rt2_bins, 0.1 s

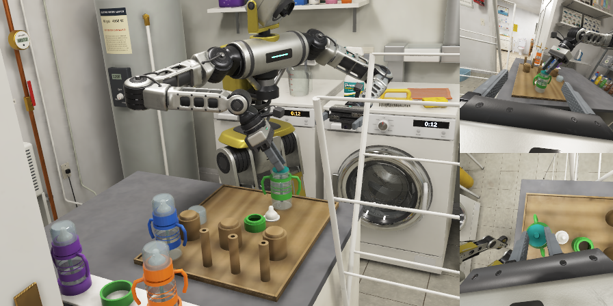R 390 -267 142, 37 33 -87, 68 -74 0, 32. L 376 -17 196, 31 -95 -1, -95 -31 0, 110. Base. Camera 1315 -1096 655, -76 54 -36, 60 79 -8

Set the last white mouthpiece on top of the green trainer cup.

0 130 122 133 120 136 143 180 128 128 128 128 128 128 1 128 128 128
